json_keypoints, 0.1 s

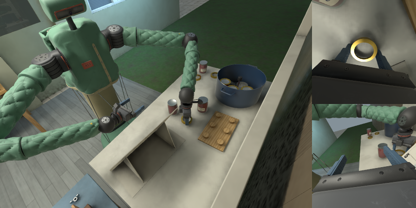R 542 17 990, -17 98 -14, 98 17 0, 110. L 735 248 799, 0 0 -100, 69 -72 0, 71. Base. Camera 1180 -261 1621, -60 40 -70, 66 74 -14
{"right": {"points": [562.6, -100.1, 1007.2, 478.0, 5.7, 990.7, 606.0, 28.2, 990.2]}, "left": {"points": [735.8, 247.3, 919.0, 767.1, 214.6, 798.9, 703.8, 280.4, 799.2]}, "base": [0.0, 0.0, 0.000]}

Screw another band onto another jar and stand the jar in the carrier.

{"right": {"points": [562.4, -100.2, 1007.4, 477.7, 5.6, 990.9, 605.8, 28.1, 990.5]}, "left": {"points": [730.5, 247.6, 953.2, 760.7, 221.0, 833.0, 699.3, 274.6, 833.4]}}
